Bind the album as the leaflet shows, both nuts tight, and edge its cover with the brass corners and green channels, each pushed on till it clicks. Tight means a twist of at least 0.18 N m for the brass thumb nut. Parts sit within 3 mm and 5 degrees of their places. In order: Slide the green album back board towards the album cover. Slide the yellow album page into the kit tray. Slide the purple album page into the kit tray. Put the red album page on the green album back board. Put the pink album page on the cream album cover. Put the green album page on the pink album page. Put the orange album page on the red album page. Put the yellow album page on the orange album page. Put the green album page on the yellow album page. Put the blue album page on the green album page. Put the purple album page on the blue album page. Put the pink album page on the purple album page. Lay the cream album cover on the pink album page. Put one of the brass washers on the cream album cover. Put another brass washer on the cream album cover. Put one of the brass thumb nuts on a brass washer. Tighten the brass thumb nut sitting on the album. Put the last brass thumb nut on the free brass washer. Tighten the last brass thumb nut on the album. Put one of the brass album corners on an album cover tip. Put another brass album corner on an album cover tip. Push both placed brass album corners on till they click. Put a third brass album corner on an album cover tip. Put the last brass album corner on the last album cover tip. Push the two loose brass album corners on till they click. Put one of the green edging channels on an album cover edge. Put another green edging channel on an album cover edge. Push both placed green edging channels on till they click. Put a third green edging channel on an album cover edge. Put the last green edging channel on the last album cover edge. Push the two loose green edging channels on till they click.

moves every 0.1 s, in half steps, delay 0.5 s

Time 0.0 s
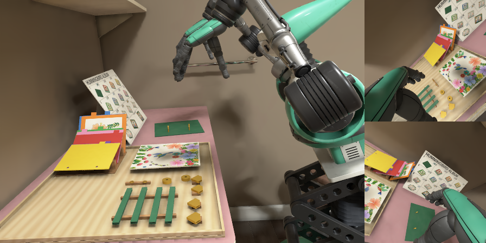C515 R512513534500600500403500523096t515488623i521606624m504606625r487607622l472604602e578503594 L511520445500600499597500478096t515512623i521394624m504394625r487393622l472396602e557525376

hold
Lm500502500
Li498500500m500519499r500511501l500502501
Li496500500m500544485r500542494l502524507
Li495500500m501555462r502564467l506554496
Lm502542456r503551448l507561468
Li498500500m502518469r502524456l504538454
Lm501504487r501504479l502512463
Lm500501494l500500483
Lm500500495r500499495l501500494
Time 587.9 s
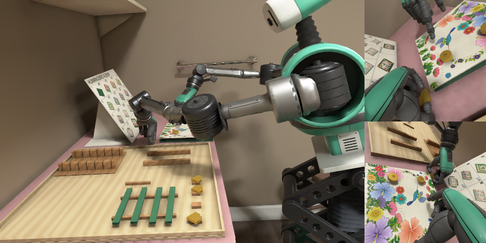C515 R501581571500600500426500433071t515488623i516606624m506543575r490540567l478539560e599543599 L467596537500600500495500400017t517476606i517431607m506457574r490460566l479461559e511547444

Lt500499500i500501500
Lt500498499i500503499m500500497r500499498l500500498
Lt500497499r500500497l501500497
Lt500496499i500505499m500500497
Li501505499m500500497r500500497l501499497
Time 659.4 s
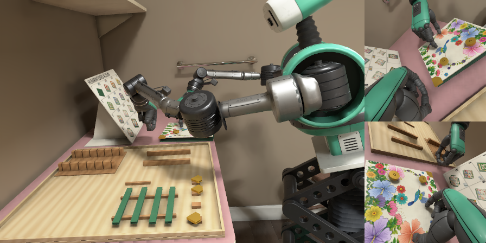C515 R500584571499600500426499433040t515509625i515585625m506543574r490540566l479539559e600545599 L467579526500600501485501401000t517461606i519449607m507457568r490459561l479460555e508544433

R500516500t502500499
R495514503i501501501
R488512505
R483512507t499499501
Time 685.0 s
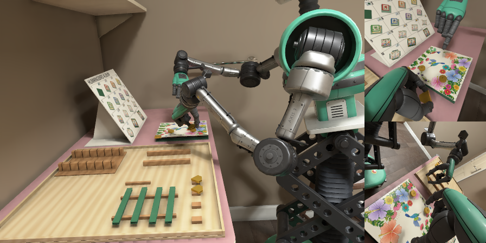C515 R497565572483598489515492402053t515500624i515593625m506543574r490540566l479539559e577542603 L508575529534587535574498432010t514470624i515435625m507455562r490457556l478458551e553574437

L536506593493532521500e441448548
L534506591493530521500e464458568
L532506592493528523500
L529510589490528524500
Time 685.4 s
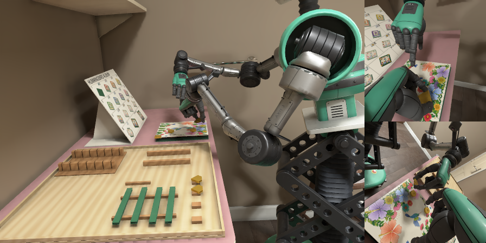C515 R497565572483598489515492402053t515500624i515593625m506543574r490540566l479539559e577542603 L516576551531592526554506416010t514470624i515435625m507455562r490457556l478458551e544570450

L530512585490528526500e491454581
L528514584490526526500e486440577
L520526569491522522500e485440562
L513546544493514515500e489456536
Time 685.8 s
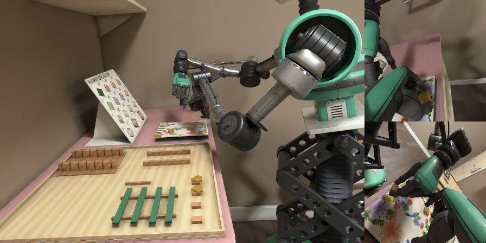C515 R497565572483598489515491402051t515500624i515590626m506543574r490540566l479539559e577542603 L523577568522596517535508407010t514470624i515435625m507455562r490457556l478458551e536562459

L506544521498506508500e493476515
L502522507e497492503
hold
L500500500
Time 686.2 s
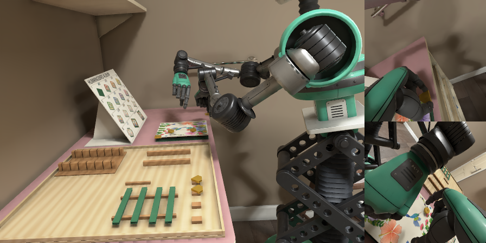C515 R497565572483598489515492402053t515500624i515593625m506543574r490540566l479539559e577542603 L529580588505600504511504401010t514470624i515435625m507455562r490457556l478458551e533549479

hold
hold
hold
R500498500
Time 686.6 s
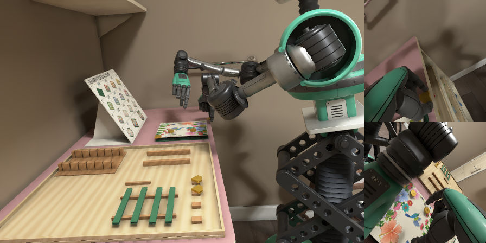C515 R497565572483598489515492402053t515500624i515593625m506543574r490540566l479539559e577542603 L530587592500600502507502400010t514470624i515435625m507455562r490457556l478458551e532546481

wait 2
Lt503476492
hold
R505496504500502500500
R524480524492512498500
R546462548485522493500
R559452560483528493500
R559452560484530491500
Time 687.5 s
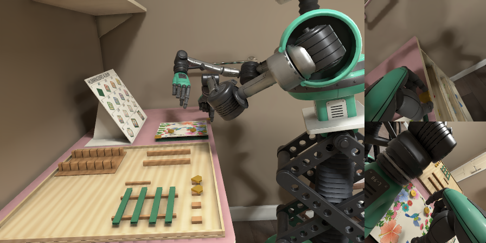C515 R497565572483598489515492402053t515500624i515593625m506543574r490540566l479539559e577542603 L530587592500600502507502400010t514470624i515435625m507455562r490457556l478458551e532546481

R557456558484532491500
R557460558487532489500e574486538
R559468558488530490500
R559478558491532489500 Lt504475491
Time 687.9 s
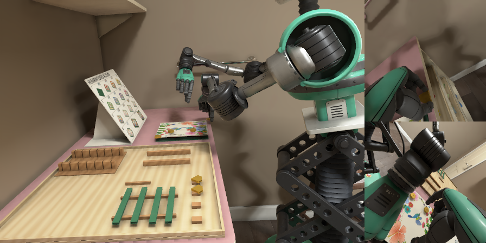C515 R505558580484597483501483401053t515500624i515593625m506543574r490540566l479539559e587542609 L530587592500600502507502400011t514471624i515435625m507455562r490457556l478458551e532546481

R559496558493532489500
R559510558495532488500
R559528558497532489500
R557544558499530489500
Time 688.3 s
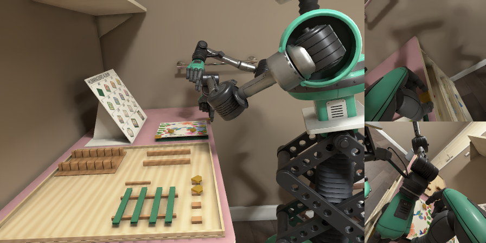C515 R518549593486596477477474406053t515500624i515593625m506543574r490540566l479539559e603540617 L530587592500600502507502400011t514471624i515435625m507455562r490457556l478458551e532546481

R555558553501528490500
R550568547503526490500
R545576544505522491500
R543580543505520491500
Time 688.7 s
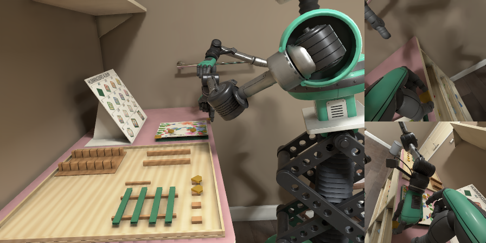C515 R531551606487596476453473416053t515500624i515593625m506543574r490540566l479539559e622536621 L530587592500600502507502400010t515471624i515435625m507455562r490457556l478458551e532546481

R542584540505520491500
R537578537505518491500
R523548522504510495500
R508516507
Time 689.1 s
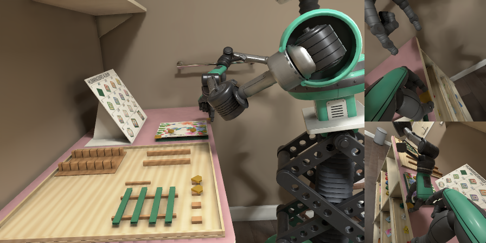C515 R541563615489597479437477426053t515500624i515593625m506543574r490540566l479539559e635534620 L530587592500600502507502400010t516471624i515435625m507455562r490457556l478458551e532546481

hold
hold
L497502495500508500500
L494502492500516500500e487488494
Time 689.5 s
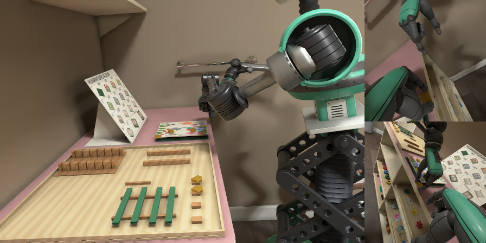C515 R549580624492598483426483435053t515500624i515593625m506543574r490540566l479539559e643541614 L530587592500600502507502400010t516471624i515435625m507455562r490457556l478458551e532546481

L490502491500520500500e483482493
L490502491500518500500e487486494
L494502494500510500500t501475491e493492496
hold
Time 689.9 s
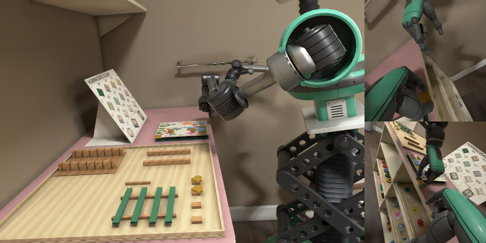C515 R549581624492598484426483435053t515500624i515593625m506543574r490540566l479539559e643541614 L530588591500600502505502400010t516471624i515435625m507455562r490457556l478458551e532546481

hold
hold
L501496498500494500500
L503494499500486500500e491492495
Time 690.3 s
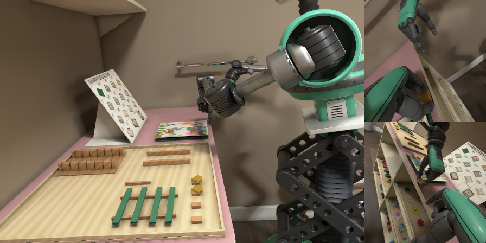C515 R549581624492598484426483435053t515500624i515593625m506543574r490540566l479539559e643541614 L528588590500600502493502400010t515471624i515435625m507455562r490457556l478458551e529543480

L501494498500488500500
L499496497500494500500e491484495
L497498497e491482495
L497498497e490484497
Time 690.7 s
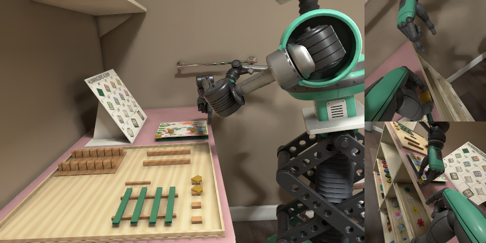C515 R549581624492598484426483435053t515500624i515593625m506543574r490540566l479539559e643541614 L528588590500600502494502400010t514471624i515435625m507455562r490457556l478458551e529543480

L497502495e492490498
L497500497e492488498
hold
hold
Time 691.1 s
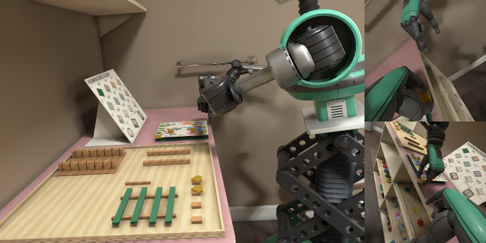C515 R549581624492598484426483435053t515500624i515593625m506543574r490540566l479539559e643541614 L528587589499600502500502400010t514471624i515435625m507455562r490457556l478458551e527539479

hold
L499498497t503476491e494488498
Le492482500
L498496499
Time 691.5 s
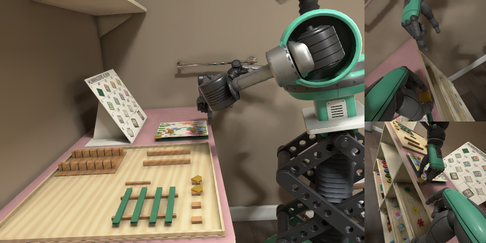C515 R549581624492598484426483435053t515500624i515593625m506543574r490540566l479539559e643541614 L528587589500600502500502400010t514470624i515435625m507455562r490457556l478458551e526537478

hold
L498498499500498500500
hold
hold
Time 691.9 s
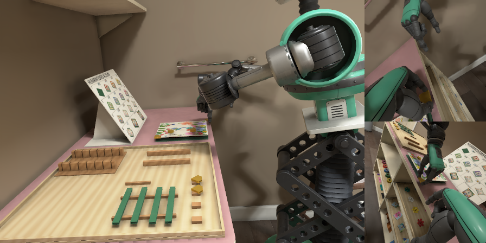C515 R549581624492598484426483435053t515500624i515593625m506543574r490540566l479539559e643541614 L527587589499600502500502400010t514470624i515435625m507455562r490457556l478458551e525535478

L501500498
hold
L501502498
hold
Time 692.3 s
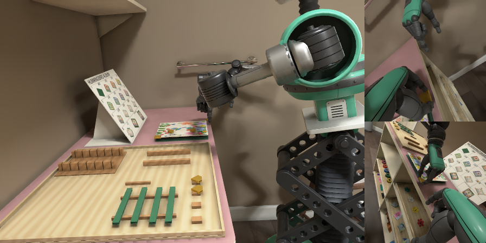C515 R549581624492598484426483435053t515500624i515593625m506543574r490540566l479539559e643541614 L527587589499600502501502400010t515470624i515434625m507455562r490457556l478458551e525535478

L498502499
L498502499
hold
hold
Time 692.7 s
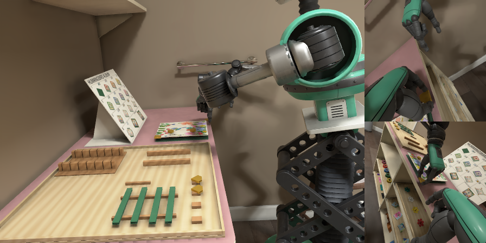C515 R549581624492598484426483435053t515500624i515593625m506543574r490540566l479539559e643541614 L527587589499600502501502400010t515470624i515434625m507455562r490457556l478458551e525535478

L500500500
hold
hold
L502498501
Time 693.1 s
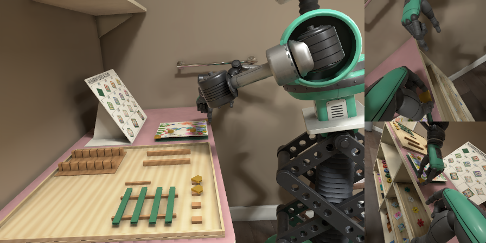C515 R549581624492598484426483435053t515500624i515593625m506543574r490540566l479539559e643541614 L527588589499600502501502400010t515470624i515434625m507455562r490457556l478458551e525535478

hold
L502498501
hold
L502500501
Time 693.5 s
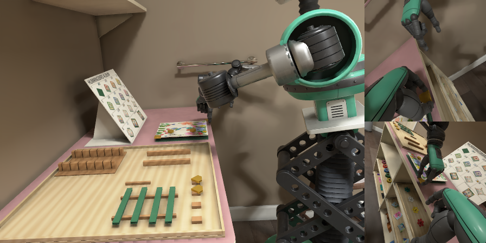C515 R549581624492598484426483435053t515500624i515593625m506543574r490540566l479539559e643541614 L527588589499600502501502400010t515470624i515434625m507455562r490457556l478458551e525535478

hold
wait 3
L499498497
L497498497
L497498497
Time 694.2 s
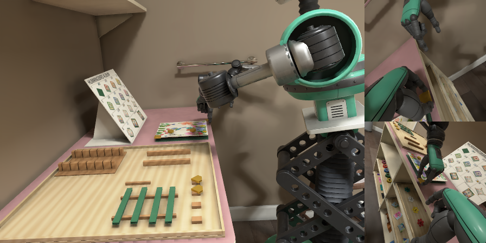C515 R549581624492598484426483435053t515500624i515593625m506543574r490540566l479539559e643541614 L528588589499600502501502400010t515470624i515434625m507455562r490457556l478458551e525535479

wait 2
L500500500
L502500501
L502498501
L500498500
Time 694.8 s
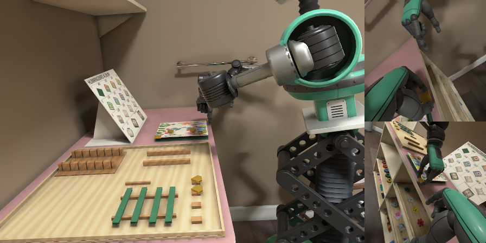C515 R549581624492598484426483435053t515500624i515593625m506543574r490540566l479539559e643541614 L527588589499600502501502400010t515470624i515434625m507455562r490457556l478458551e525535478

L499498497
L497498497
hold
hold
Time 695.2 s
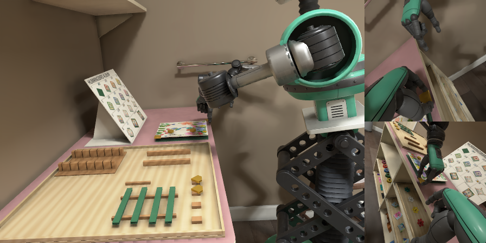C515 R549581624492598484426483435053t515500624i515593625m506543574r490540566l479539559e643541614 L527588589499600502501502400010t515470624i515434625m507455562r490457556l478458551e525535478

hold
L500500500
L502500501
L504502501
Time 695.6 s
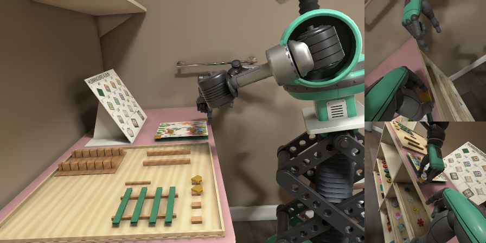C515 R549581624492598484426483435053t515500624i515593625m506543574r490540566l479539559e643541614 L527587589499600502501502400010t515470624i515434625m507455562r490457556l478458551e525535478

L502502501
hold
L500500500
L499500497
hold
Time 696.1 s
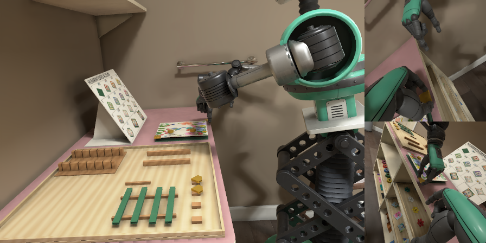C515 R549581624492598484426483435053t515500624i515593625m506543574r490540566l479539559e643541614 L527588589499600502501502400010t515470624i515434625m507455562r490457556l478458551e525535478

hold
hold
L499498497
L497498497
L495500496
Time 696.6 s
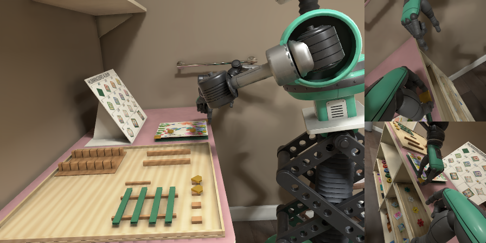C515 R549581624492598484426483435053t515500624i515593625m506543574r490540566l479539559e643541614 L527588589499600502501502400010t515470624i515434625m507455562r490457556l478458551e525536478

L497500497e495492496
L499500497e496492499
hold
hold
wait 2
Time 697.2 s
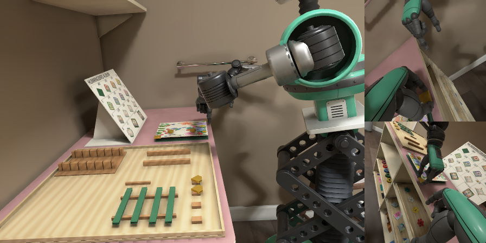C515 R549581624492598484426483435053t515500624i515593625m506543574r490540566l479539559e643541614 L526588588499600502501502400010t515470624i515434625m507455562r490457556l478458551e524535477

hold
L499498497
hold
L497498497
L497500497
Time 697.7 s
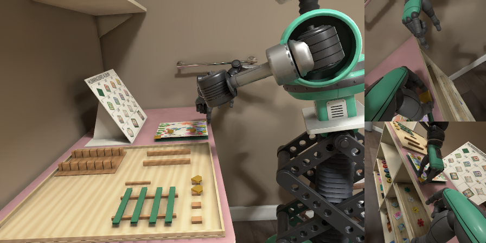C515 R549581624492598484426483435053t515500624i515593625m506543574r490540566l479539559e643541614 L526588588499600502501502400010t515470624i515434625m507455562r490457556l478458551e524535477

hold
hold
hold
hold
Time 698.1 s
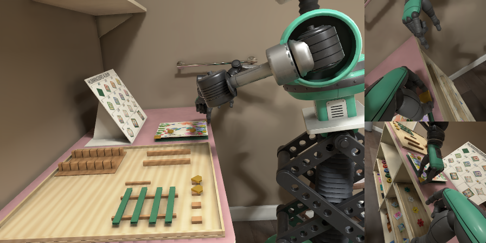C515 R549581624492598484426483435053t515500624i515593625m506543574r490540566l479539559e643541614 L526588587499600502501502400010t515470624i515434625m507455562r490457556l478458551e524535477

L499498497
L497498497
hold
hold
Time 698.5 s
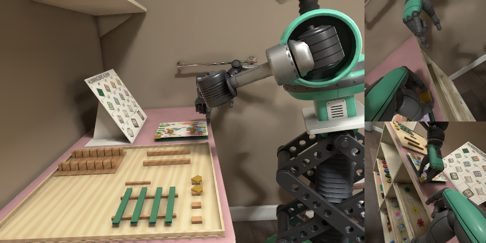C515 R549581624492598484426483435053t515500624i515593625m506543574r490540566l479539559e643541614 L526588587499600502501502400010t515470624i515434625m507455562r490457556l478458551e524535477

hold
L499500497
L497500497
hold
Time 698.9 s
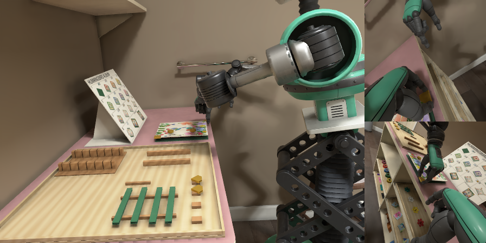C515 R549581624492598484426483435053t515500624i515593625m506543574r490540566l479539559e643541614 L525588587499600502501502400010t515470624i515434625m507455562r490457556l478458551e524535476

L499498497
L499498497
hold
hold
hold
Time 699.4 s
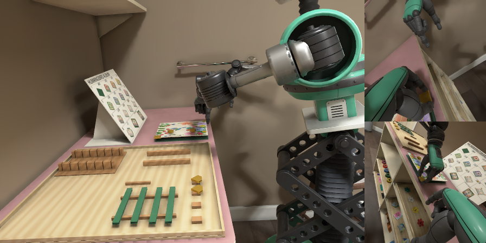C515 R549581624492598484426483435053t515500624i515593625m506543574r490540566l479539559e643541614 L525588587499600502501502400010t515470624i515434625m507455562r490457556l478458551e524535476

L500500500
hold
hold
Lt501482495i503519494
Lt500494499i501507499
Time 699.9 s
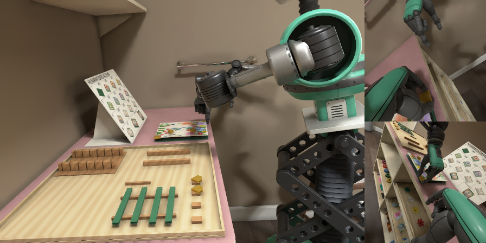C515 R549581624492598484426483435053t515500624i515593625m506543574r490540566l479539559e643541614 L525588586499600502501502400010t515470624i515434625m507455562r490457556l478458551e524535476

Lt500501500i500499500
Lt500501500i500499500
Lt500501500i500498500
Lt500502500i500498500
